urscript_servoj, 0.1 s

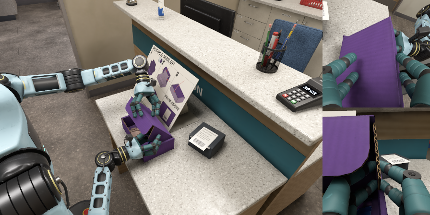R joints 0 23 -50 115 -75 -64 174, 491 -118 104, 98 -18 5, -18 -98 -1, 0, tips 18 -5 129, 19 7 130, -19 10 130, -19 -3 130. L joints 67 11 -51 56 100 -96 39, 515 -21 162, -37 -66 -66, -92 17 35, 62, tips 19 39 131, 19 -39 131, -19 -39 131, -19 48 131. Torso joints 615. Base. Camera 153 -554 746, 48 59 -65, 77 -64 0
servoj([0.0013, 0.3931, -0.8731, 2.0134, -1.3097, -1.1249, 3.0283]) # right
rq_move(255) # right
set_thumb([0.018, -0.005, 0.129]) # right
set_index([0.019, 0.007, 0.130]) # right
set_middle([-0.019, 0.010, 0.130]) # right
set_ring([-0.019, -0.003, 0.130]) # right
servoj([1.1775, 0.1899, -0.8818, 0.9759, 1.7530, -1.6810, 0.6838]) # left
rq_move(113) # left
set_thumb([0.019, 0.039, 0.131]) # left
set_index([0.019, -0.039, 0.131]) # left
set_middle([-0.019, -0.039, 0.131]) # left
set_ring([-0.019, 0.048, 0.131]) # left
set_torso([0.615])
set_base([0.000, 0.000, 0.0000])

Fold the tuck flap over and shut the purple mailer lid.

servoj([0.0004, 0.3911, -0.8702, 2.0204, -1.2966, -1.1258, 3.0123]) # right
set_thumb([0.019, 0.013, 0.119]) # right
set_index([0.019, -0.026, 0.106]) # right
set_middle([-0.019, -0.018, 0.112]) # right
set_ring([-0.019, 0.026, 0.108]) # right
servoj([1.1772, 0.1854, -0.8856, 0.9640, 1.7443, -1.6729, 0.6740]) # left
rq_move(116) # left
set_thumb([0.019, 0.038, 0.131]) # left
set_index([0.019, -0.037, 0.131]) # left
set_middle([-0.019, -0.037, 0.131]) # left
set_ring([-0.019, 0.039, 0.132]) # left
